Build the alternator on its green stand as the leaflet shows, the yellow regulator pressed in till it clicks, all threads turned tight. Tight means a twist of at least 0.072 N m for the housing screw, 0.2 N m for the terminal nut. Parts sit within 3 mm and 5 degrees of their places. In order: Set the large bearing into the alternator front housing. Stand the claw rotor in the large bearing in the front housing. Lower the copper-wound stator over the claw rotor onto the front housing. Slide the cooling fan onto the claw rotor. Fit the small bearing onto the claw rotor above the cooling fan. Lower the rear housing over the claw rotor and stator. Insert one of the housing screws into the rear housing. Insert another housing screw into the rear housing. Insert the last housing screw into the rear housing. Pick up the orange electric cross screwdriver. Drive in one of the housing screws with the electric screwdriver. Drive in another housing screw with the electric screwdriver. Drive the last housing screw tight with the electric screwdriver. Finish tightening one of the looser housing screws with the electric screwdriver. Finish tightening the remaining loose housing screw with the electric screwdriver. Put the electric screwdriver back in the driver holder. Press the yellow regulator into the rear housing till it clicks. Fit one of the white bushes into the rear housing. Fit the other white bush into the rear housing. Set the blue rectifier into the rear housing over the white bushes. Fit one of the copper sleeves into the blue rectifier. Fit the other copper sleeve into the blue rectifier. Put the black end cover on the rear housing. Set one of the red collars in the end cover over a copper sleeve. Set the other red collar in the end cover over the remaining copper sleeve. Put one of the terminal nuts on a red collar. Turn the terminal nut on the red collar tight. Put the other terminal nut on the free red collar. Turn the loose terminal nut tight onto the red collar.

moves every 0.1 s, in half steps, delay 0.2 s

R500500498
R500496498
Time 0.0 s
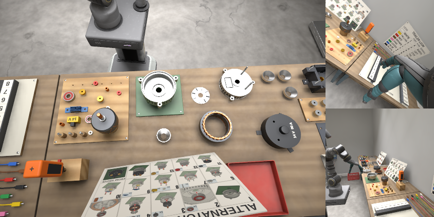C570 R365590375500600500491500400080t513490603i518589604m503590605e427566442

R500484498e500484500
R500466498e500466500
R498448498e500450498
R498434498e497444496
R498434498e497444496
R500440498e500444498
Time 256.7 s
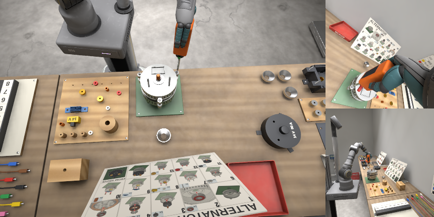C570 R514593335500600501477501403036t514514605i517563605m503563605e441553380

hold
R498498500
hold
Rt502534488
R498500498
R498502498
R498506498
R498508500
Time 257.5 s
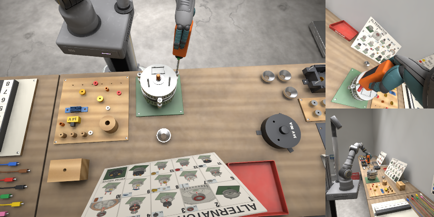C570 R514595335500600501477501403036t514514604i517563605m503563605e440552380

R498508500
R498508500
hold
R498506498
hold
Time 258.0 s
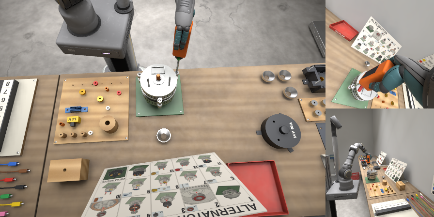C570 R514596336500600501477501403036t513514604i517563605m503563605e440552380

hold
Rt501534488
R498504498500502500500
hold
R498506498
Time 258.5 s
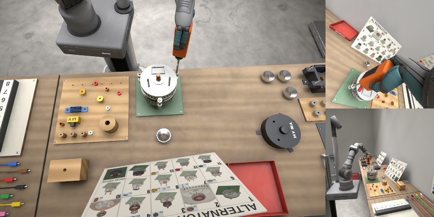C570 R514596335500600501477501403036t513514604i517563605m503563605e440552380

hold
hold
hold
hold
hold
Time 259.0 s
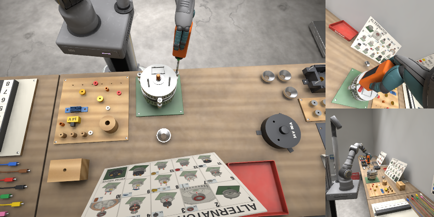C570 R514596335500600501476501403036t512515604i517563605m503563605e441552380

hold
hold
R496506499502502502500
hold
hold
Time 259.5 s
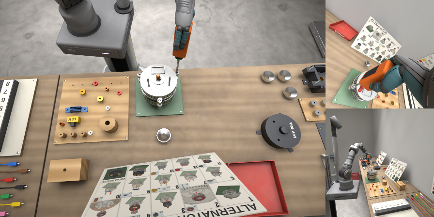C570 R514596335500600501476501403036t512515604i517563605m503563605e441552380

hold
hold
hold
hold
R498506500
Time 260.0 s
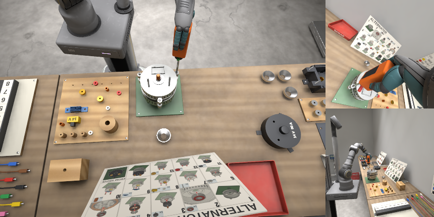C570 R513596335500600501476501403036t512515604i517563605m503563605e441553380

hold
hold
R498506498
hold
hold
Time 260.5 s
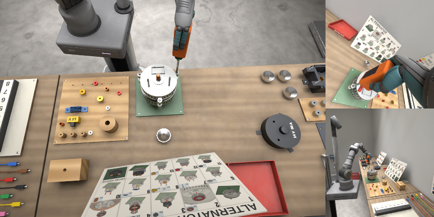C570 R513596336500600501476501403036t512515604i517563605m503563605e441553380

hold
R498500500
R498492500
R498484500
R498478498
